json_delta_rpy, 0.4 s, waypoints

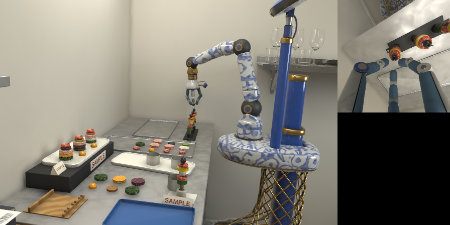R 397 -173 184, -9 -4 -99, 83 54 -10, 24, tips 0 -21 147, 17 10 146, -18 9 147. Base. Camera 233 1734 498, 16 -97 -20, -98 -17 4

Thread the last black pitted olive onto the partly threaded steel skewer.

{"arm": {"position": {"x": 51.0, "y": 0.8, "z": 64.5}, "rotation": {"roll": 0.1, "pitch": 0.1, "yaw": 0.0}, "grip": 0.46, "thumb": {"thumb_x": 0.0, "thumb_y": -20.5, "thumb_z": 0.1}, "index": {"index_x": 18.6, "index_y": 10.6, "index_z": 0.0}, "middle": {"middle_x": -18.2, "middle_y": 11.1, "middle_z": 0.0}}, "base": {"forward": 0.1, "left": 0.0, "turn_left": 0.0}}
